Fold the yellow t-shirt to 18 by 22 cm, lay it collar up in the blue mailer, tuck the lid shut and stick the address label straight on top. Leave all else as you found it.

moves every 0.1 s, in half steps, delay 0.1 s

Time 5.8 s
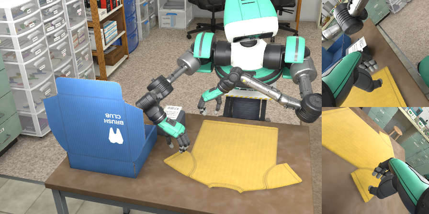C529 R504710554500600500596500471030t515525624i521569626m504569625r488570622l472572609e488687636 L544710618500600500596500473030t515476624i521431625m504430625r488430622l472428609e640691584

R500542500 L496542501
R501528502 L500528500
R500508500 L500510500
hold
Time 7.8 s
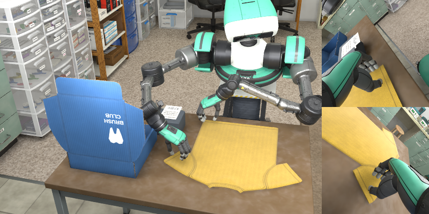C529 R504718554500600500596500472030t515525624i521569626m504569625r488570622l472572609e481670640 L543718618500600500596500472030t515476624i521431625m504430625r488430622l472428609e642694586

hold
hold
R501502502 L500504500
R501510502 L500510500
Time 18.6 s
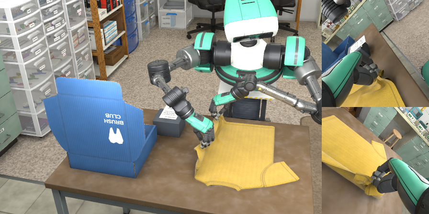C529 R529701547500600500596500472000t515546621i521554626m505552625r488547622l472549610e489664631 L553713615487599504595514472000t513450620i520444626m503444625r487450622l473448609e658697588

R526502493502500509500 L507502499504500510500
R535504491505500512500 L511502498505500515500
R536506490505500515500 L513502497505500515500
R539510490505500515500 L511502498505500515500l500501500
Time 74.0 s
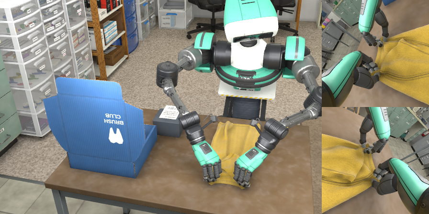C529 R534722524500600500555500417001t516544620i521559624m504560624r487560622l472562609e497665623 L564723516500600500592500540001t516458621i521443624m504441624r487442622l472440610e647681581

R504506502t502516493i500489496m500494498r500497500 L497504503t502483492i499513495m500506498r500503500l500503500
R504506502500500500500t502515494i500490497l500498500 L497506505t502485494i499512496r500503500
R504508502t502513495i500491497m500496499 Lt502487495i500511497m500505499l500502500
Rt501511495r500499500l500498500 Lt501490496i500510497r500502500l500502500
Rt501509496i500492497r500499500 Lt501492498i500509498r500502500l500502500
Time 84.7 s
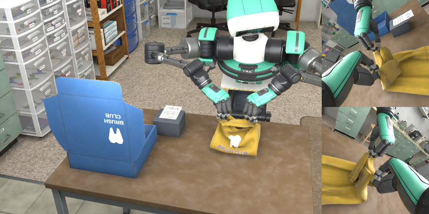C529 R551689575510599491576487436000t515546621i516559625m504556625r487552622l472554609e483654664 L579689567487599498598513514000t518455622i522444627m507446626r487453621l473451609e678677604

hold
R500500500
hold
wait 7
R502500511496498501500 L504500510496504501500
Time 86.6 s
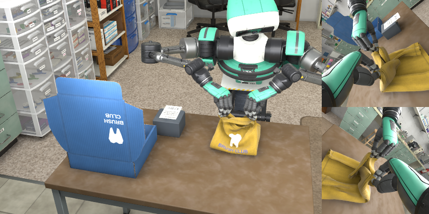C529 R553692584507597478583482447000t517547622i519560626m504556625r487552622l472554609e478657673 L581692576482597485598518500000t518455622i522444627m507446626r487453621l473451609e686680609

R507524536487490506500i493478490m500490495 L512524535486510502500
R509528535487490506500i492480491m500489495e488504532 L510528533486510502500
R509532535487492506500 L509530535484510503500
R507534533485492507500i497478490 L510534533487510503500
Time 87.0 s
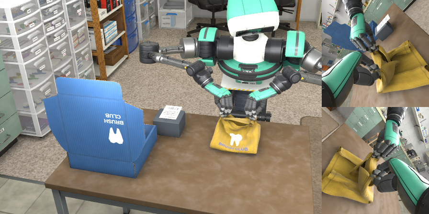C529 R555698592505595469587481455000t515550620i523557625m504555625r487551622l472553609e476659679 L584697583479595476598519491000t518455622i522444627m507446626r487453621l473451609e693682613

R509538532487492506500l500499500 L511538531486508502500
R509540529488492508500 L509540529486506502500
R508540528490494506500 L508540528487506500500
R508536525490496506500 L508538525490506501500
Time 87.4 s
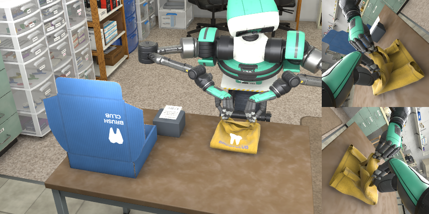C529 R556705598503592460591481462000t514550620i520558626m504556625r487551622l472552609e474662685 L585705590476591467597519483000t518455622i522444627m507446626r487453621l473451609e699684619

R507532520491496505500 L507532520490504501500
R505518512 L503520513
L501506504497502500500
L500500500
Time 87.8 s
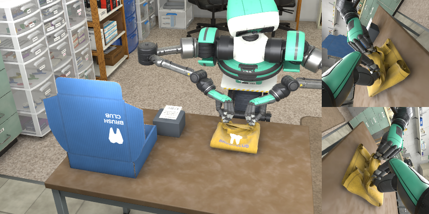C529 R558711602501589454592482466000t514550620i520558626m504556625r487551622l472552609e473664688 L586712594475589462596518479000t518455622i522444627m507446626r487453621l473451609e702685622

hold
hold
R498502501493496504500 L501502502494502502500
R498504504485494507500 L501504502487504503500
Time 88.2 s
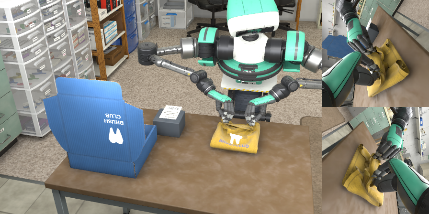C529 R558711602501589454592482466000t514550620i520558626m504556625r487551622l472552609e473664688 L586712594474589462596518478000t518455622i522444627m507446626r487453621l473451609e702685622

R500506506481494509500 L503506503480506504500e516490513
R500506506480492507500 L504506505477508504500
R498508504478492508500 L505506503477510504500
R498508504478492508500 L504506505477508504500
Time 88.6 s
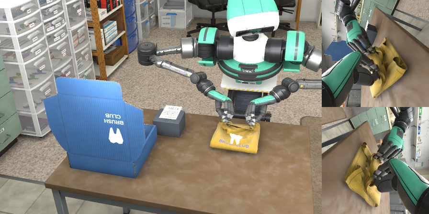C529 R557713602499582442595483474000t514550620i520558626m504556625r487551622l472552609e473665691 L587713594470582451594517471000t518455622i522444627m507446626r487453621l473451609e705683625

R498506504481492509500 L503506503478508506500
R498504504482494507500 L503506503483506504500
L503504500491504502500
R498502501
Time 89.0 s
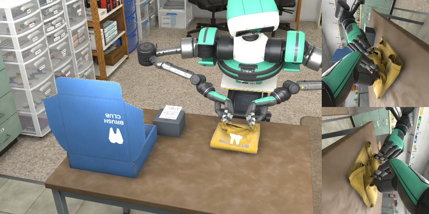C529 R557714603498573432597485481000t514550620i519558626m504556625r487551622l472552609e472667694 L587714594465573442592515464000t518455622i522444627m507446626r487453621l473451609e708683628

R500500500 L500500500
hold
Rt506526484
Rt505519489i501482492m501492496r500502500l500502501 Lt501475486i497522490m497510494r500497501l499497501
R498498501t503501499i501493497m501499498r500507500l499508501 L503498500t499494497i498508496m497501498r500491501l499491501
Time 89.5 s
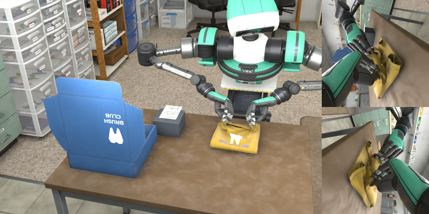C529 R557714603498573432597485481000t514550620i519558626m504556625r487551622l472552609e472667694 L587714594465573442592515464000t518455622i522444627m507446626r487453621l473451609e708682628

R496498501t501484503i501503499m500506499r500508499l500509500 Lt498511501i499493499m498492499r500490500l499485501
R496498501t500480504i499506500m500507500r500508499l501510500 L504496499t498516503m500490500r500486500
R497496503500498500500t500480504i499506500m500507501r500507500l501507500 L503494500t498517503i500493498m500490500r500491500l500494499
R497494503t500490502m500503501 L503492500t499509501i500496499m500495500l501496499
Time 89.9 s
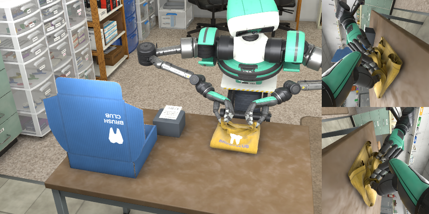C529 R556713603498573432597485481013t515534624i521562625m504562625r487560621l472563609e472667695 L588713594465573442592515464012t515466624i521438626m504438625r487440622l472437610e708682629

R498488504506498498500t500498500i500501500 L504490502504502499500t500502500i500499500m500499500
R498484504509498495500t500502500 L506484500510502499500t500499500m500501500
R497480503512498492500i500499500m500499500 L506480500516502500500i500499500m500499500
R497480503513498491500e500482500 L503480500516502500500t500494499i500501499m500501500r500504500l500504500
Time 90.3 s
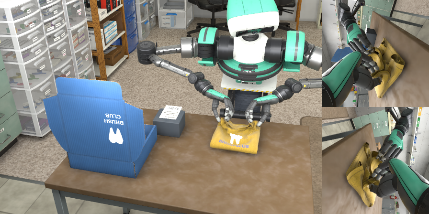C529 R556711604501576435597483482019t515530624i521564625m504564626r487563622l472565609e472666696 L589711594464576445592517463019t515470624i521436626m504436625r487437622l473434609e709680629

R499480498516498491500 L500480497518502500500t501491498i500503499m500502500l500505500
R499478493518500490500 L499480493520500499500
R497478487521500487500 L495478485524498498500t500497499
R496478483522500486500 L493478482527498498500r500501500
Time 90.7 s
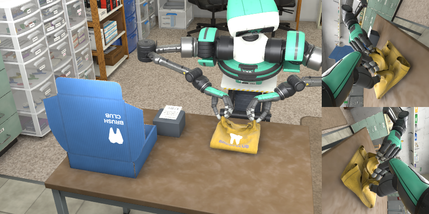C529 R556707603507583444596479480018t515530625i521563625m504563626r487563622l472565609e472663695 L589707594464583457591521466009t516462623i521439625m504438625r487440622l472439609e708679627

R494480478527502485500 L492478478530498498500t500502501i500499501l500501500
R496478474528504484500 L490480477530498498500t500507502i500498501m500499500r500495500l500495500
R497484481519502489500 L493484482523498499500r500495500
hold
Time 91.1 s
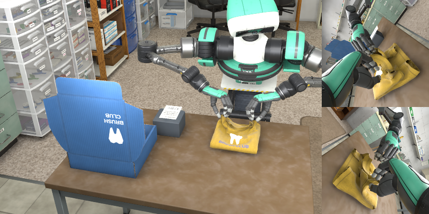C529 R555703599515591461593473473018t515530625i521563625m504563626r487563622l472565609e473662689 L587703590466591475592527472014t515466624i521438625m504437625r487439622l472437609e703681621

hold
hold
hold
hold
hold
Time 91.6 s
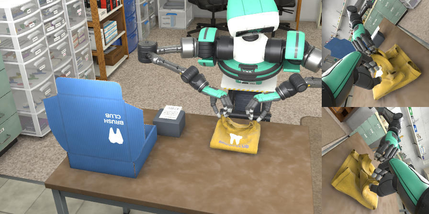C529 R555703599516591462592473473018t515530625i521563625m504563626r487563622l472565609e473662688 L587703589466591477592527473017t515469625i521437625m504437625r487436622l472434609e701681620

R498486491507504496500t500503500i500498500m500497500r500497500l500496500 L495490494507496499500t500496500i500503500m500502500r500503500l500502500
R497474481515508495500t500505500i500496500m500495500r500496500 L490484485513492497500t500495499i500502500m500501500r500505500l500505500
R496472474516510494500i500496500r500496500l500496500 L487484479517490496500t501485496i500507498m500503499
R496478474516510494500t501514495i500493498m500496498r500494500l500495500 L487490479517490496500t500498500i500503500m500504500
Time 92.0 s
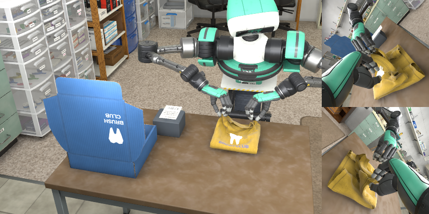C529 R554700596516593467591473468012t515533625i521561625m504560626r487560622l472562609e474661686 L586701587468593481594528478011t515465624i521439625m504438625r487440622l472437609e699682619

R495484473516510494500t502525490i499487496m500493497r500494500l500494500 L489492481515490495500t500493498i500505499m500502500
R496492471515510495500e509486471 L487494482513490494500t499506502i500499501e479492481
R496500464516512497500t501512496i500493498m500496499 L486502478513488494500m500501500
R495506457516514497500t501508497i500494498m500499500r500499500 L483508475513488494500
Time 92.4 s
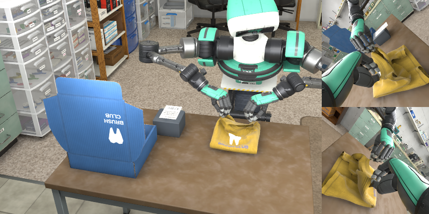C529 R553698591518596477587474458000t516544622i520557625m504555624r487554622l472556610e476659680 L583700584473596490596526488004t515461623i521443625m504441625r487441622l472439609e694681614

R496516453514514498500t500504499i500495499r500499500l500499500 L483516475513488494500
R496522453514512498500t500502500i500497499m500499500r500498500 L485520476513488494500
R496524461513510500500t499500500l500499500 L489524481510488494500
R499524472507508499500t500499500i500498499l500499500 L491524487507492496500
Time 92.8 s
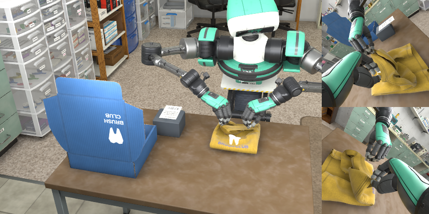C529 R552701581518598487582478448000t516543623i521557625m504555625r487553622l472555609e479658671 L580704578478597498597522500008t515465624i521442625m504442625r487441622l472439609e689682611

R501528486t500499500m501500500 L493526495503496497500
R504534499500502500500t500499500i500499500e502504496 L497526503
R505536509t500499501i500500501m500501501 L502528509
R509536513t500499501 L505526512
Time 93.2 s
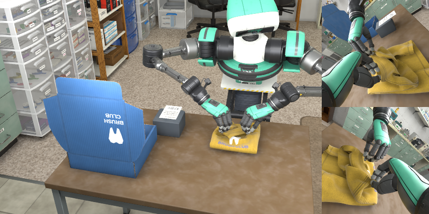C529 R553708579517598488581479445000t515540623i521556625m505555625r487552622l472554609e481659668 L579709578480598499598520503008t515465624i521442625m504442625r487441622l472439609e687684610

R509532516t500499501 L505522515
R507522518m500499499r500499500l500499500 L503516516
R508512522m500498500l500498500 L504510517
R508506525 L508506522
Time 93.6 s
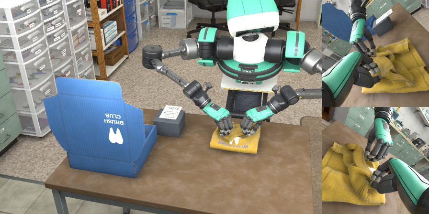C529 R554714582517598488581479445002t515539624i521556626m504556625r487551622l472554610e480661669 L580714581480598499598520503008t515465624i521442625m504442625r487441622l472439609e689685612

R508502530r500499500 L511504525
R506502534501498502500t500501500i500499500r500499500 L511502528
R507502536 L512500529501502502500
R506502534500498500500r500499500e491494521 L513500531
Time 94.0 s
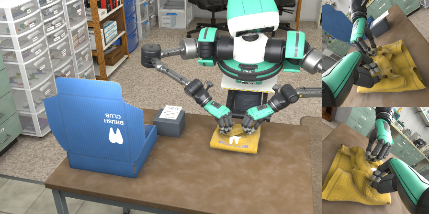C529 R556715589517598488581480446001t515539624i521556626m504555626r487550622l472552609e478661672 L582715586479598499598521503008t515465624i521442625m504442625r487441622l472439609e692685614

R506502534t500501500l500499500e491492523 L514502528500502500500
R506502534500498500500 L512502526
R507500533i500499500m500499500r500499500 L511500525500502500500
R506502532500498500500t500501500 L511502525
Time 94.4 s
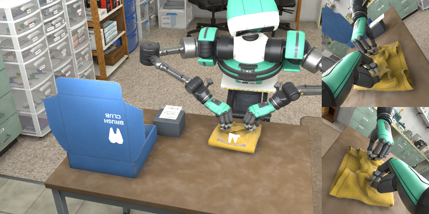C529 R557715596517598488582479447001t515539624i521556626m504555626r487550622l472551610e477660677 L585715592479598499598521501008t515465624i521442625m504442625r487441622l472439609e696684617

R505502530500496500500 L511502522500504500500
R504502529i500499499m500498499l501499500 L511500522
R505500530501496502500t500502499i500498499r500499500 L510500521500504500500
R504500529 L509500519
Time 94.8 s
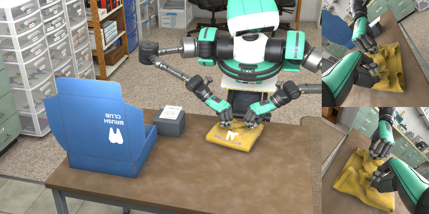C529 R558715602518598488583479448000t515540625i521555625m504554626r487549622l472551610e475660681 L587715597479598500598521499008t515465624i521442625m504442625r487441622l472439609e699684619

R502500517500498500500 L506500513502502499500
Rt500502500
hold
hold
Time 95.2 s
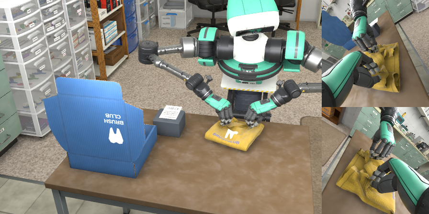C529 R559715605517598489584479449000t515540625i521555625m504554625r487548622l473550609e474661684 L588716599479598500598521498008t515465624i521442625m504442625r487441622l472439609e701683621

R501496502503500503500i500499500m500499500 L503494503
R500492500504500505500t500496500i500504500m500504500r499507501l498506501 L504488505500500497500
R500488500505500506500t500487500i500513500m500513500r499517501l498517501 L507486505499500496500
R500484500504500507500t500481500i500517500m500518500r500521501l500525500 L507484505499500496500
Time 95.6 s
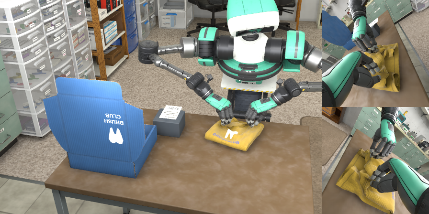C529 R558715605515598491584482449003t515538625i521557625m504556626r487552622l472553610e475660683 L589714599481598500598519498008t515465624i521442625m504442625r487441622l472439609e701683620

R498482501502500506500t500483500i500515500m500516500r500520500l501519499 L508482503
R497480503503500503500r501511499l501509499 L507480502e503484497
R494480502501500502500r501506499l501504499e501490502 L507478499
R494480502e500488506 L507478499
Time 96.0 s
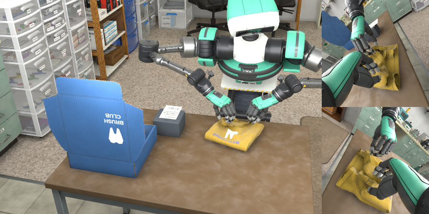C529 R558711606512599493585486448038t515520625i521574625m504574625r487573622l472575610e475658682 L590710600482598500598518498008t515465624i521442625m504442625r487441622l472439609e702680620

R494478502 L507478499
R493478504 L507480499
R491478502 L507480496
R491478502 L507482496
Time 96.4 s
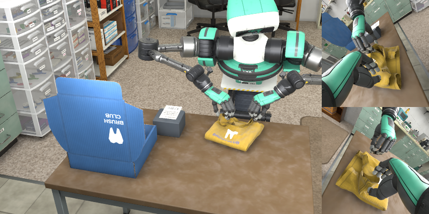C529 R556707606512599492585486449040t515519625i521574625m504574625r488575622l473577609e475656683 L592706599482598500598518498008t515465624i521442625m504442625r487441622l472439609e703678621

R491480502 L506482498
R491484502 L504486499
R494490502 L503492500
hold
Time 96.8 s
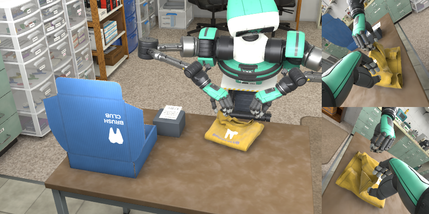C529 R555703606512599493585486448040t515519625i521574625m504574625r488575622l473577609e474656685 L593703599482598500598518498008t515465624i521442625m504442625r487441622l472439609e703677621

L500498500
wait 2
R499494496500504500500t500507500i500495500m500495500r500495500l500495500 L491500489502506499500
R496488490500508500500l500490500 L483500477502510499500
R494484484500512500500t500507500i500495500m500495500r500495500l500495500 L478502469500514500500
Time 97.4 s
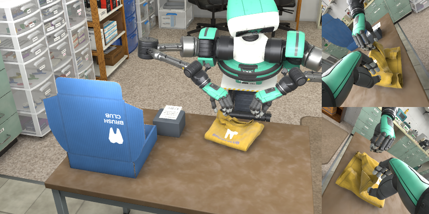C529 R554702606512599493584486448038t515520625i521573625m504573626r488574622l473576609e474656685 L592703598482598501598518497008t515465624i521442625m504442625r487441622l472439609e702678620

R494484484500514500500t500505500i500495500m500494500r500495500l500495500 L477504467498514501500
R496486483500514500500t500507498i500497499m500498499r500493500l500496500 L475506468500514500500
R494490481500514500500t502521493i499489497m500494498r500493500l500495500 L475508471499514498500
R492496478500516500500t503531487i499484495m500492497r500495500l500496500 L478512474499512498500
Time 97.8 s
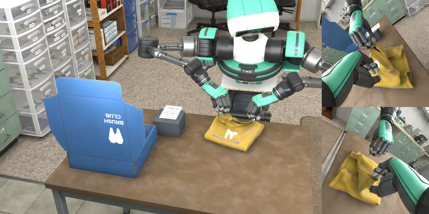C529 R553699603511599492579486440023t515529625i521566625m504566625r488566622l472568609e475654685 L588704591482598503598518487008t515465624i521442625m504442625r487441622l472439609e694681614

R492498478500516500500t502522491i499488496 L479514476499512498500
R492500478501516502500t501509497i500494498m500496499r500498500l500498500 L480520480499510498500
R492502478501516502500t500503499i500496499m500499500r500498500l500498500 L481528484497510497500
R493504480501516502500t500499501i500497500m500500501r500498500l500497500e505486490 L484534487498508494500
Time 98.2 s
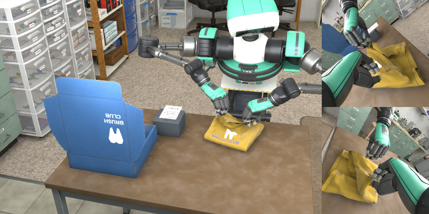C529 R551699598510599491572487431000t516545619i520560623m504561623r488561622l472564609e475653683 L583707586484599504596516478008t515465624i521442625m504442625r487441622l472439609e687683610

R493504480501514504500t499496502i500498500r500498500 L487536491498506494500
R493506482501512504500t499495503i500500501m500500501r500498500l500498500 L488536495498504494500
R495510485501510502500t499495502r500498500l500498500 L490534498498504494500
Rt500496502r500498500 L493520498
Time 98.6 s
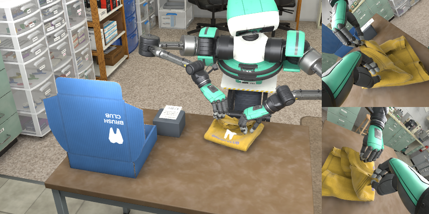C529 R550700594507599491564489424004t516541622i520559624m504561624r488559622l472561609e477651680 L580715584488599503596512473008t515465624i521442625m504442625r487441622l472439609e682685608

R497500497500502500500r500498500l500498500
R500498500t500498501
hold
Rt500498500
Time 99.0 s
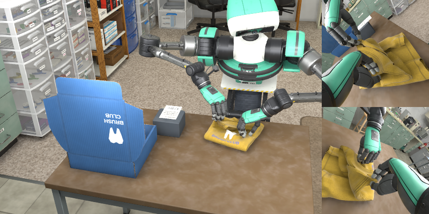C529 R549701592507599492562489423009t515537624i520560625m504561625r488557622l472558609e477651680 L579717584490599503595510472008t515465624i521442625m504442625r487441622l472439609e680686608

hold
Ri500501500
L501500502
L500502500
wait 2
